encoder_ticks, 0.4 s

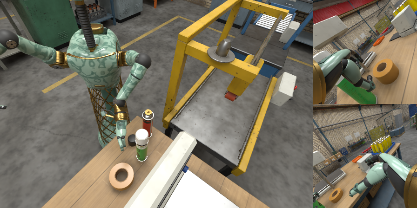R joints 152 17 -47 92 -87 78 135, 458 -298 307, 35 88 -33, 93 -36 4, 81, tips 13 -10 103, 18 89 104, 3 90 105. L joints 127 19 32 108 28 54 -42, 536 127 132, 49 -2 -87, -86 -15 -49, 31, tips 13 -10 91, 13 -69 91, 5 -37 62. Torso joints 689. Camera 826 193 793, -61 15 -78, 14 99 7
3775,2241,1519,3097,1056,2936,3583,81,13,-10,103,18,89,104,3,90,105,3493,2260,2409,3280,2369,2661,1568,31,13,-10,91,13,-69,91,5,-37,62,689

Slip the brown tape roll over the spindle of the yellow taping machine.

3776,2241,1518,3098,1055,2937,3582,81,13,-10,103,18,89,104,3,90,105,3380,2238,2387,3153,2229,2581,1561,31,12,-9,91,13,-69,91,5,-37,62,689
